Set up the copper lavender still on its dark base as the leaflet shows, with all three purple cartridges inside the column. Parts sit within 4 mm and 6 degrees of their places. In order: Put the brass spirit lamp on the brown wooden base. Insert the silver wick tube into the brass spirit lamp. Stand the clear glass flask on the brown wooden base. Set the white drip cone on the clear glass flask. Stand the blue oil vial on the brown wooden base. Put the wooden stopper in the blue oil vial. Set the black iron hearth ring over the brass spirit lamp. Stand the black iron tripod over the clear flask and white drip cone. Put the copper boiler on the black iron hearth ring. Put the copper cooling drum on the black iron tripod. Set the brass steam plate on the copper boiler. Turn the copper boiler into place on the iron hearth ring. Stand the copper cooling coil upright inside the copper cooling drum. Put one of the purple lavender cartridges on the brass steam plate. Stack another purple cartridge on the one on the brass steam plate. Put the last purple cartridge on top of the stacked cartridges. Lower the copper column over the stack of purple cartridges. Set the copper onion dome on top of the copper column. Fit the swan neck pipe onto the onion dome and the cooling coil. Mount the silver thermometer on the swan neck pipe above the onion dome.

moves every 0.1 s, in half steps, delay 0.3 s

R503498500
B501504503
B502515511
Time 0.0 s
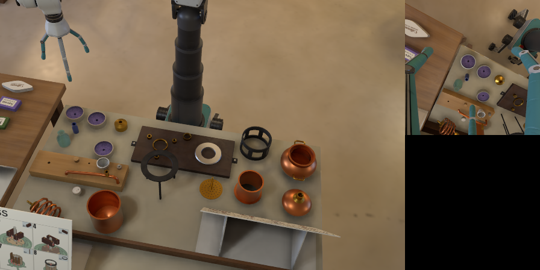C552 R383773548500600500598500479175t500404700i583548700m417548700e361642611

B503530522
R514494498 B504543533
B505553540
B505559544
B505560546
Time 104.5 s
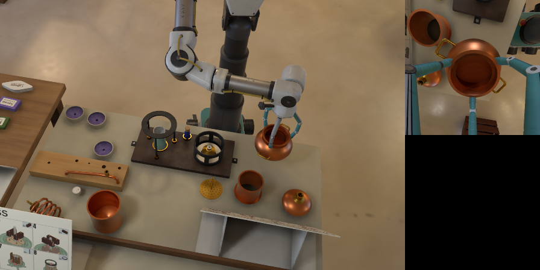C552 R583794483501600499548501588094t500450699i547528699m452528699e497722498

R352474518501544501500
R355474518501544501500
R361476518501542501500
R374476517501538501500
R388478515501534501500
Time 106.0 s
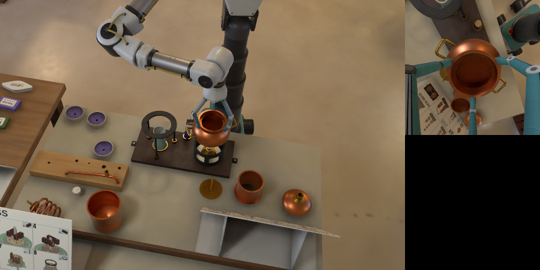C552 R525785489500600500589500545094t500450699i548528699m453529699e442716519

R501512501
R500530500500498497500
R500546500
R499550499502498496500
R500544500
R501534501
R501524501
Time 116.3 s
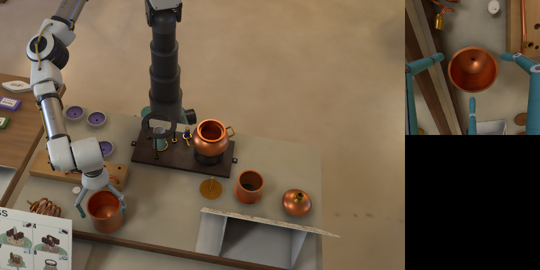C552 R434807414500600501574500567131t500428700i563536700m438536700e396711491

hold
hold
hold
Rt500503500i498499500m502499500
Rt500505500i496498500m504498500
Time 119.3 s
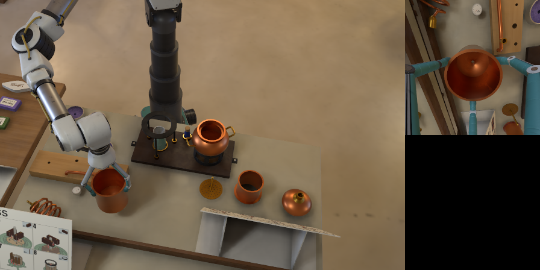C552 R440791426500600499574501568101t500446699i549529699m449531699e385707495

R560432628503498500500
R560436628
R563440628501498499500
R564442629501498499500
R564444629
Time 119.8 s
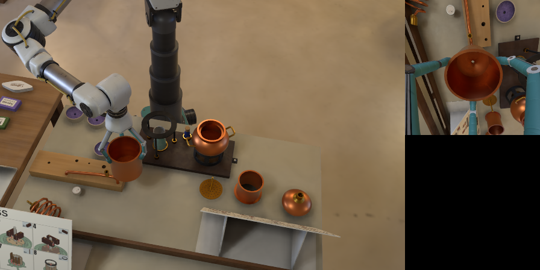C552 R453776452500600499573501568101t500446699i549529699m449531699e377703498

R563446631503496500500
R561450626m541472492
R559456623
R555464613
R548472600e535498478
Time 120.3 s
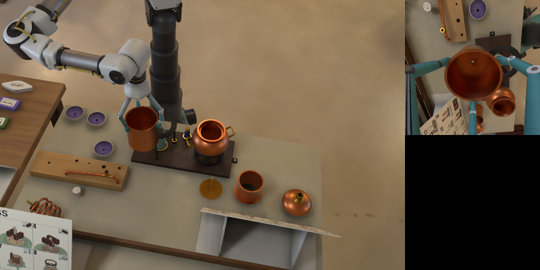C552 R465765476500600499572500570101t500446699i549529699m449531699e380704497

R539488579e527486480
R529500560500498500500e519488485
R517504539e507494493
Re500498500
hold
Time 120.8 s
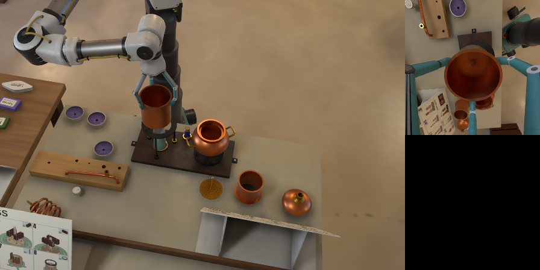C552 R474761495500600499571500570101t500446699i549529699m448530699e388704492

hold
hold
hold
R501514501
R501530501503500500500
R501546501
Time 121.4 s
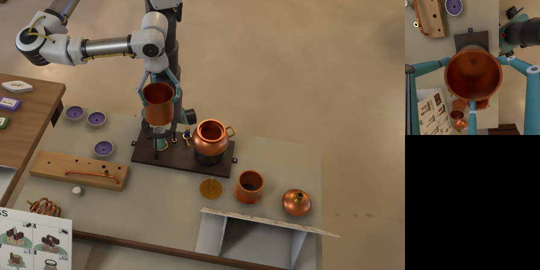C552 R475762497500600500571500571101t500446699i549529699m448530699e389704492

R500548503
R500542503
R500532503
R501522501
R501516501
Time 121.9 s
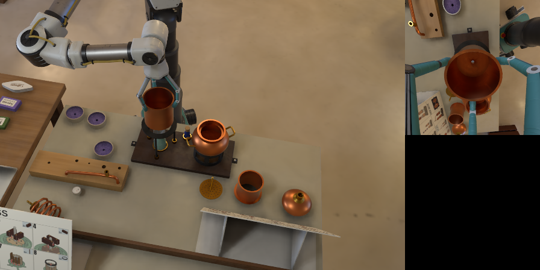C552 R475770497500600501571499571101t500446699i549529699m448530699e388708494

R503514503
R501514504
hold
hold
hold
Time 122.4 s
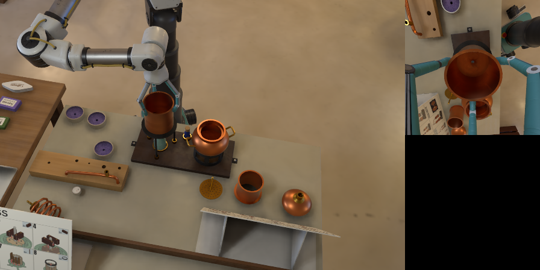C552 R475775497500600501571499571101t500446699i549529699m448530699e387709495

R501500501t500524498i470481496m532480496
Rt500508500i490494500m511493500
Rt500499500i501500500m499500500
Rt500499500i501500500m499500500
Rt500498500i501501500m499500500
Rt500498500i501501500m498501500
Rt500493500i504502500m495502500
Rt500488500i509504500m491505500
Rt500488500i510504500m491505500
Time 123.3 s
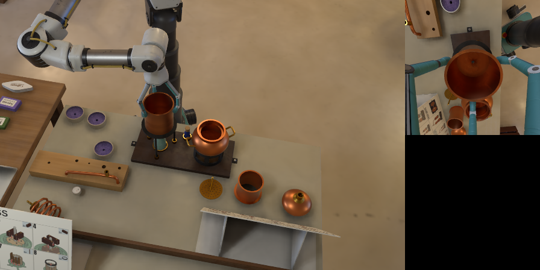C552 R475776497500600501571499571107t500443699i551531699m446532699e387710495

Rt500493501i506503500m496502500
Ri502501500m500499500
Rm502499500
R503496503
R503482503
R503464503t500502500i498499500m503498500
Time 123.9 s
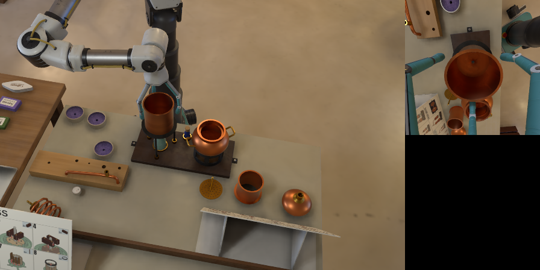C552 R475776497500600501571499571130t500429700i562536700m438536699e387710495

R503438503500498500500t500507500i493496500m507495500
R507420499500494500500t500511500i490494500m511493500
R529410478500486500500t500511500i490494500m511494500
R554416458500480500500t500511500i490494500m511494500e551446455
R580446433501474501500t500511500i490494500m511494500e572448448
R599480418500472500500t500511500i490494500m511494500e588460453
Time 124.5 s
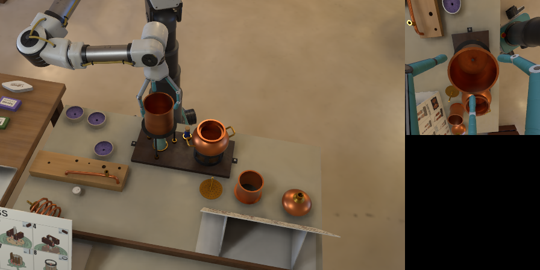C552 R476766496500600501570499572109t500438700i553531700m448530699e389706492

R607512410499470501500t500512500i490494500m510494500
R609532408497470500500t500512500i490494500m510494500
R607548410497470500500t500512500i490494500m510494500
R606558411499470499500t500513500i489494500m510494500
R603566414499470499500t500513500i489494500m510494500
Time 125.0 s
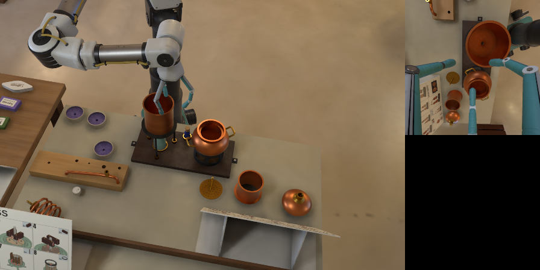C552 R492760482499600502556499583071t500458700i537521700m465521699e407700483

R599574415497470497500t500513500i489494500m510494500
R593584421496470498500t500504499i495497499m504497499
R587594426496470498500t500514496i483490495m516491495
R580606433496470498500t500502500i497498500m502499500
R567614443496472498500t500508498i492495498m508495498
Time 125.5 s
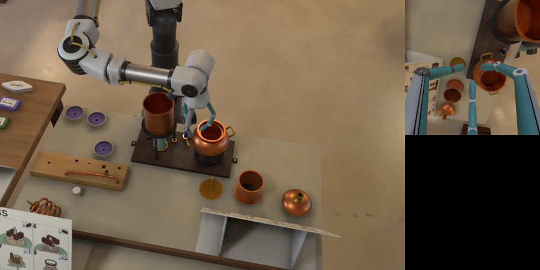C552 R511771466499600502539498592034t500477700i521512700m480512699e424702481

R551616458496474498500t500495502i506503503m494503503
R535608470497476497500i505503502
R522594482497480497500
R512576492499484499500
R506548497
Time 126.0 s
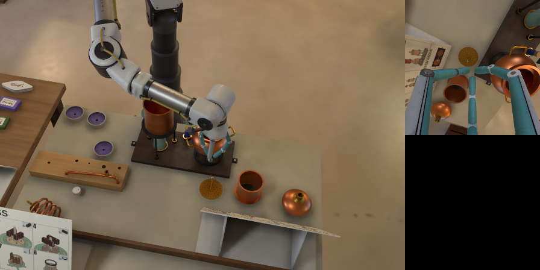C552 R526791452499600501521499598014t500486698i511506698m489506697e444707484

hold
hold
hold
hold
hold
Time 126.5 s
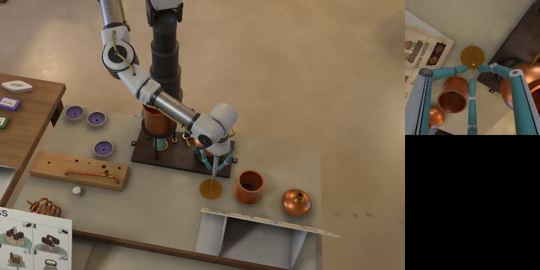C552 R529805450500600501511499599025t500481700i517510700m483509700e450712487

R498518504497500500500
R497540506
R497564506
R500576503
R500574503
R500562503
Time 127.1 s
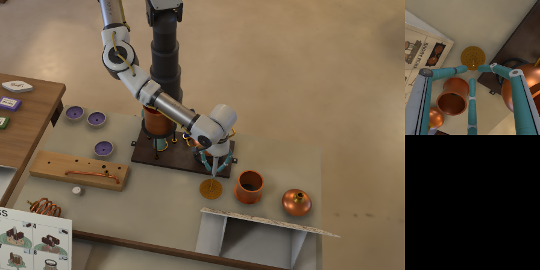C552 R528808450500600500510500599025t500481700i517510700m483509700e450713488

R500540503
hold
hold
hold
hold
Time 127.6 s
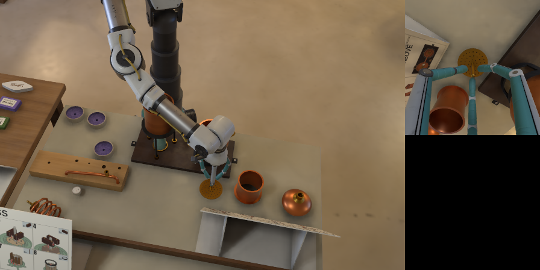C552 R528821450500600500510500599025t500481700i517510700m483509700e455718492

hold
Rt500505500i495497500m505498500
hold
Rt500505500i495497500m505497500
Rt500505500i495497500m505497500
Rt500505500i495497500m505497500
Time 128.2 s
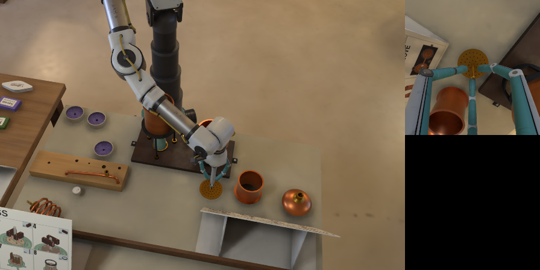C552 R528823450500600500510500599019t500484700i514508700m486508700e455719492

Rt500505500i495497500m505497500
Rt500505500i499500500m501500500
Rt500505500i499500499
Rt500505497i490495496m509495496
Rt500510495i482489492m518489492
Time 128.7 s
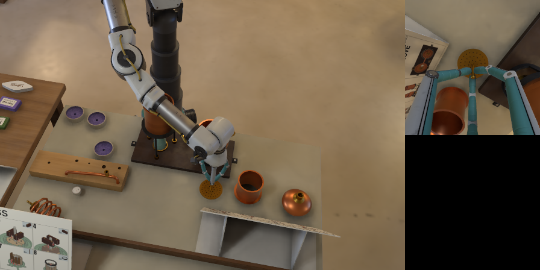C552 R528822450500600500510500599006t500491700i508504700m491505700e455719492

Rt500515493i477486489m524485488
Ri478489490m523487489
R501490501m523488489
R503480500
R507464493i478490490m523488490
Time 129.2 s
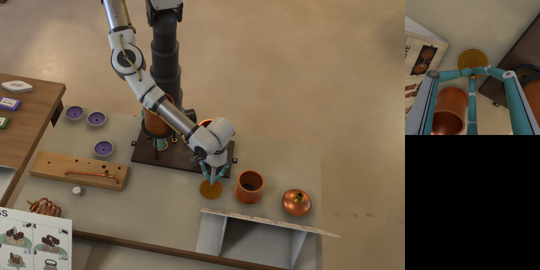C552 R528823450500600500510500599002t500494699i507502699m492504699e455719492

R515450483
R519428477
R520408478500498500500
R519388485
R514370495
